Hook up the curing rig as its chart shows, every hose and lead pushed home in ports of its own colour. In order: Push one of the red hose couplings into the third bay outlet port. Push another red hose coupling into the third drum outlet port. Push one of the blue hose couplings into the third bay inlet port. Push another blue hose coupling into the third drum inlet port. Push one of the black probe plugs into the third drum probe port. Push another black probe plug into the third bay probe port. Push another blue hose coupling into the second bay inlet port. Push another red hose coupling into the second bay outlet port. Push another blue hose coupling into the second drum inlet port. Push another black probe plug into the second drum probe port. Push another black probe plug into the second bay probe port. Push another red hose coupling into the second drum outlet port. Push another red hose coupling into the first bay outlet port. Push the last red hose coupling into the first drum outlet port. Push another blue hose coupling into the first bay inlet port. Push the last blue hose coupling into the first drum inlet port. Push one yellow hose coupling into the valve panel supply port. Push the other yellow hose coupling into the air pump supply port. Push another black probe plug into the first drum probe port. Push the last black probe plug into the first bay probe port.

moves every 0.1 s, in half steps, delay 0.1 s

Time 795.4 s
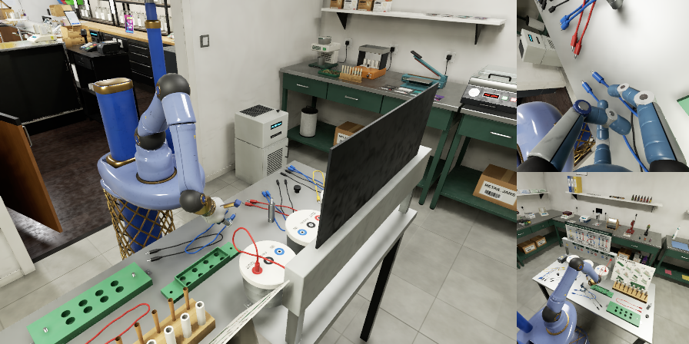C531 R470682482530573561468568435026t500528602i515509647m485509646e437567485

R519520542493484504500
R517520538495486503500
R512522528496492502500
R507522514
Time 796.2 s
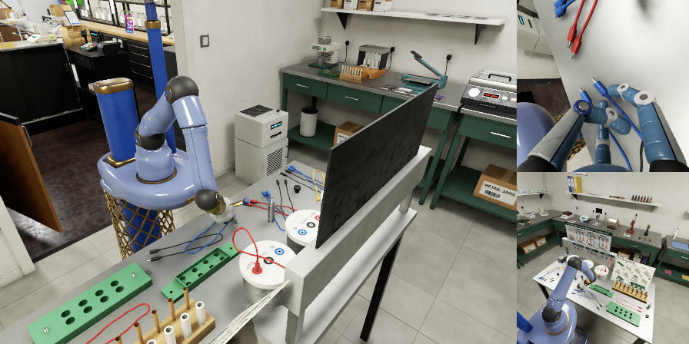C531 R474689490522576561474565428026t500528602i515509647m485509646e443569487

hold
hold
R500502500
R500504500
R502504499
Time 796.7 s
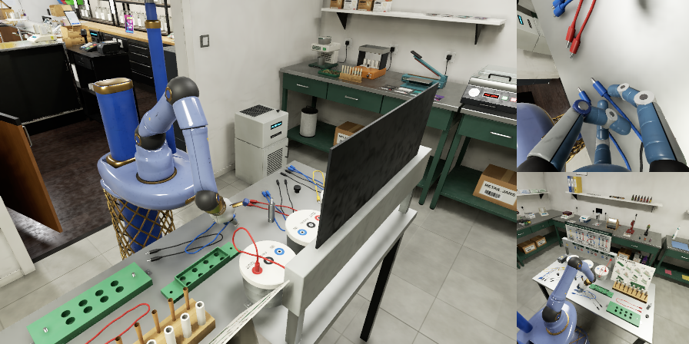C531 R474690491522576561474565428026t500528602i515509647m485509646e443570487

hold
R500500500
hold
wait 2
R500504500
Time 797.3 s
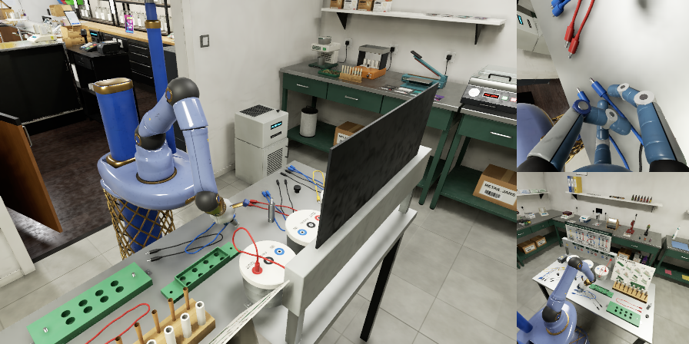C531 R474690490522576561474565428026t500528602i515509647m485509646e443570486

R500508500
R500508500
Ri501502500m500501501
Ri502504501m501503502
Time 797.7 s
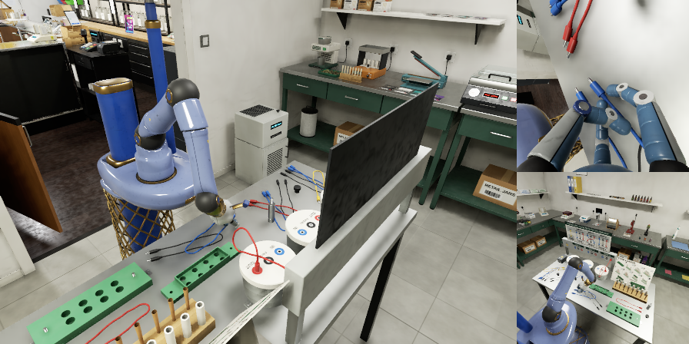C531 R474691490522576561474565428024t500528602i514506646m485507646e443571486

Ri502506502m501506503
Ri503508502m500508503
Ri503509503m498510503
Ri491500501m509501500
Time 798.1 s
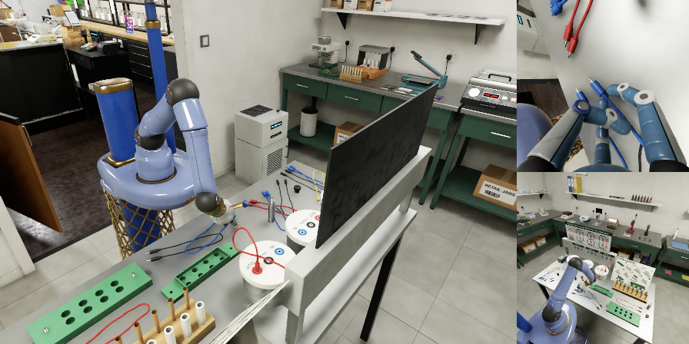C531 R474691490522576561474565428024t500528602i515508646m487507647e443571486

Ri485494493m516493491
Rm515494491
Ri492499495m510497493
Ri493502497m510500495
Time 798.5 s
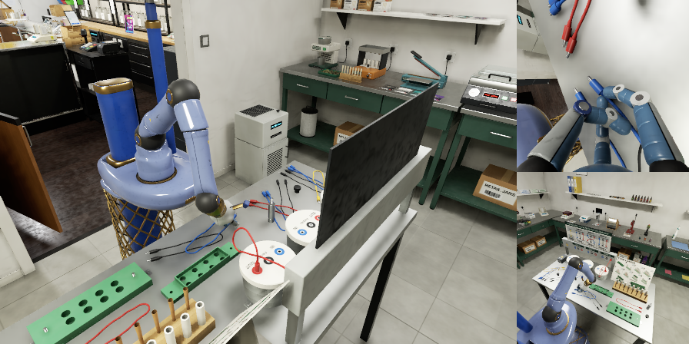C531 R474692490522576561474565428015t500528602i510503644m492503644e443571486

Rm511499495
Rt500500498
Rm511497494
hold
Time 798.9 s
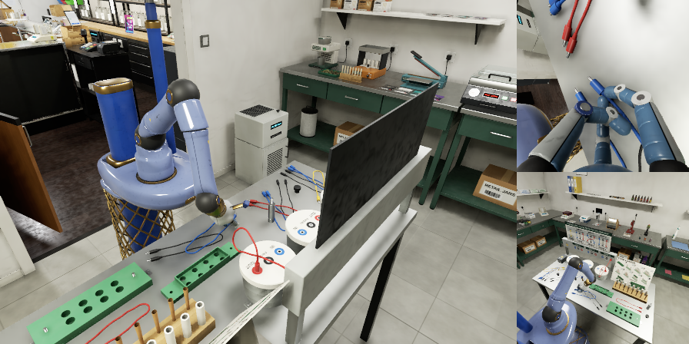C531 R474692490522576561474565428016t500528601i511505645m493504644e443571486

hold
R502478495
R507456487498502501500
R520434469497512506500
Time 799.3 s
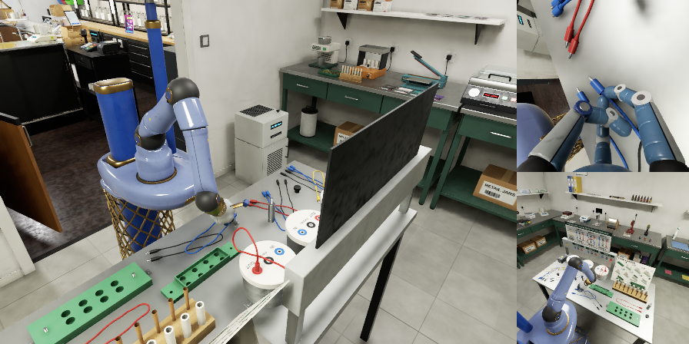C531 R474689490522576561474565428016t500528600i511505645m493504644e443570486

R532424452493524513500
R540424439490536516500
R545432434489546517500
R547442431487554518500
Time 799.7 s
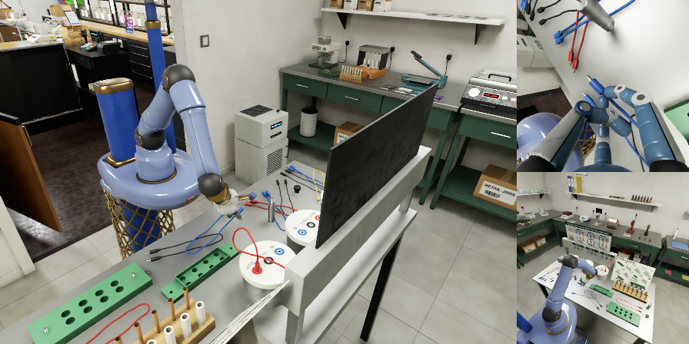C531 R481674479526582551454557432016t500528601i511505645m493504644e439562493

R546450431487558518500
R546454431488562515500
R545458434489564513500
R546460436488564508500
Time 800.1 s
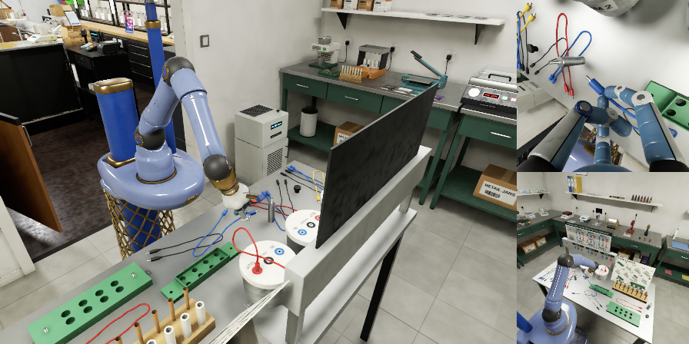C531 R492663462533590528420543458016t500528600i511505645m494504644e439558501

R546462436489566506500
R546464436490566503500
R546466436489566501500e524504528
R549468434489566497500
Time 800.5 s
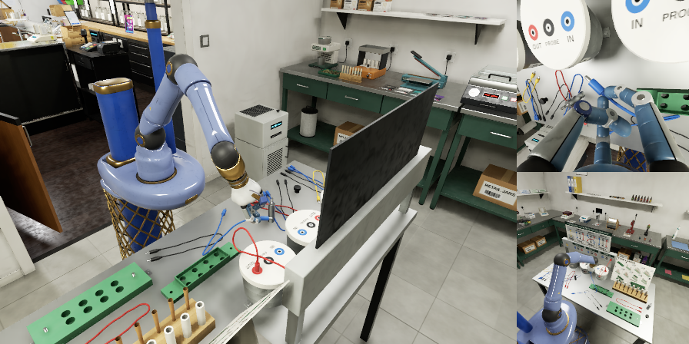C531 R501656448538593505408538496016t500528600i511505645m494504644e442558506

R551470433490566494500
R551470429492564488500
R554472425493560486500
R557472423493556486500
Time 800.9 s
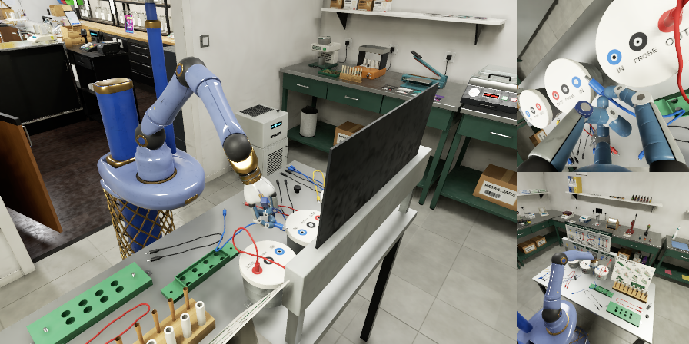C531 R512649432540590482417544534016t500528600i511505645m494504644e449562509

R561474421493550486500
R559478427494538488500
R555484436495524491500
R540492455497512495500
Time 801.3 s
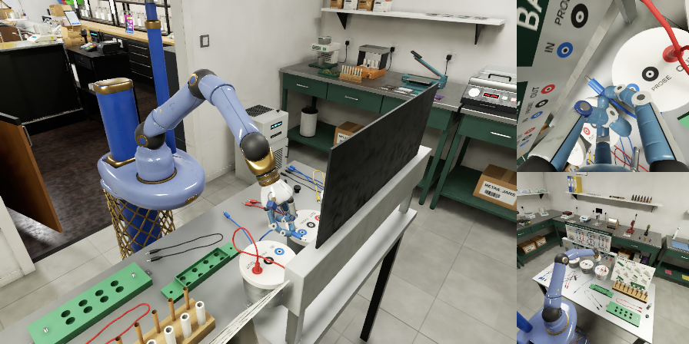C531 R522644419540586469432551553016t500528600i511505645m494504644e456569507

R524498472
R511500486
R505500493
R503500496
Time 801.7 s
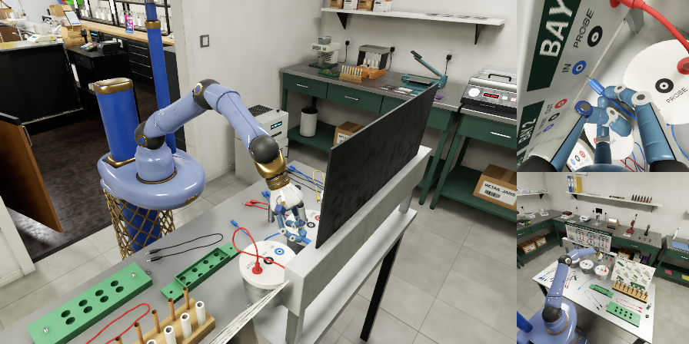C531 R527644413540585467434552555016t500528601i511505645m494504644e460576502

R502500499499500498500
hold
hold
hold
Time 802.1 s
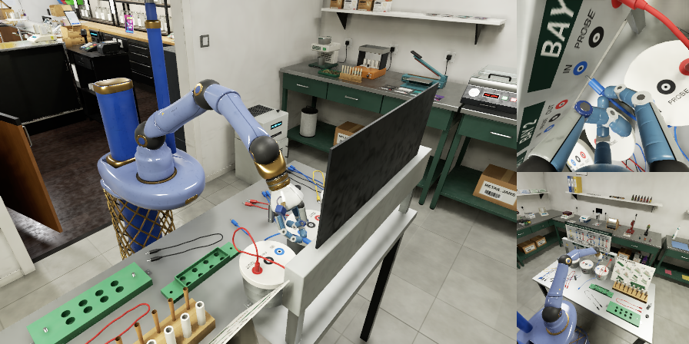C531 R527644413541585466435553554016t500528600i511505645m494504644e460576502

hold
hold
R503496489502498504500
R508494480505498506500
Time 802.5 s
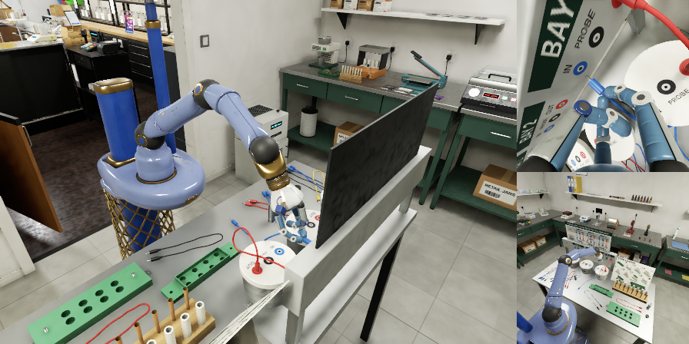C531 R528643412540585467434552554016t500528600i511505645m494504644e460577502

R509498482
R509502491
R508502498500498500500
R507502496
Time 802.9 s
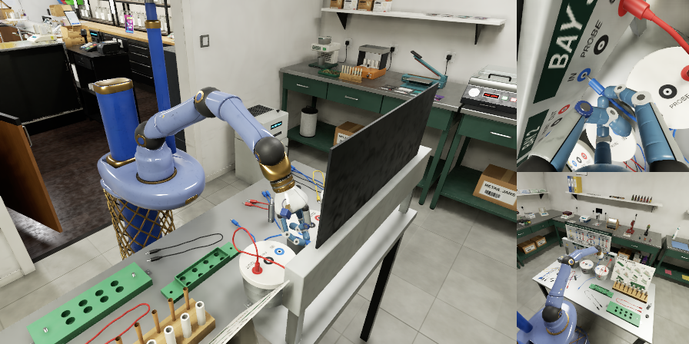C531 R530644410539587469433550555016t500528600i511505645m494504644e461581497

R506502495
R506500495
R506500495
R504500495
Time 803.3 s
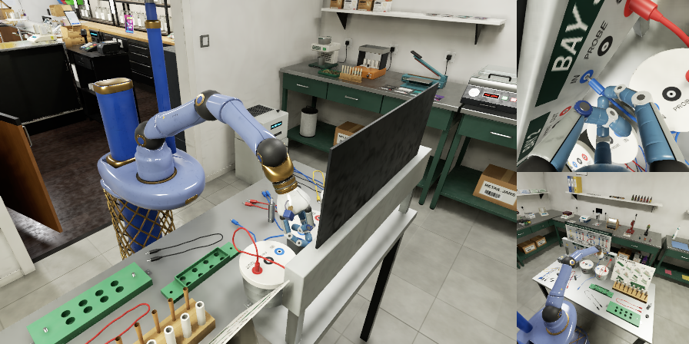C531 R531644409539587469432549555016t500528600i511505645m494504644e462583496

R503498496
hold
R502500499
hold
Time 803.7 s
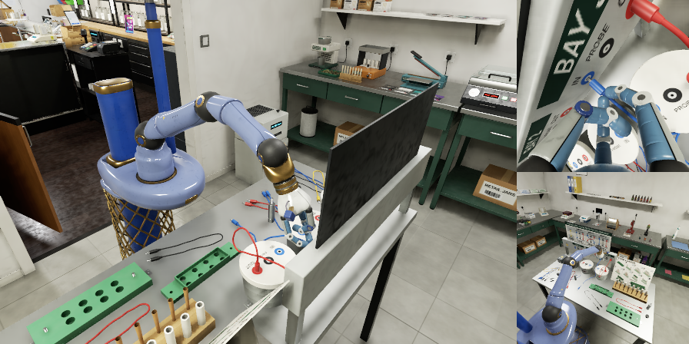C531 R531644408539587469432550555016t500528601i511506645m494505644e462583495

hold
R500498500494502492500
R500498500488504481500
R498498501484506477500
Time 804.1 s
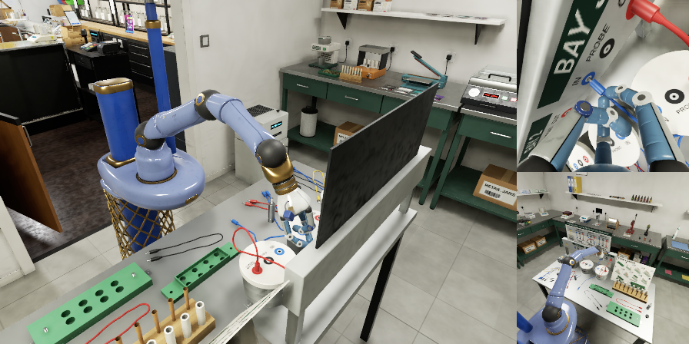C531 R531643408544583465436556553017t500528600i511507645m494505644e461580498

R499500498485506479500
R501500497485504479500
R501500497485504479500
R501500497485506479500
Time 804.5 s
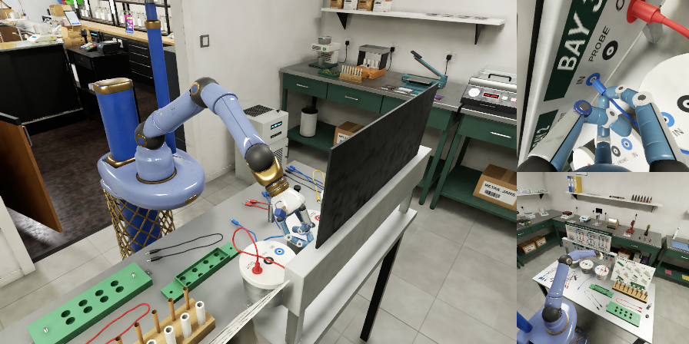C531 R532643408553572456446569549017t500528600i511507645m494505644e458574502

R503500496485506479500
R503498494486504482500
R502498495491504487500e458482463
R504500498494502489500t500499499e478492480
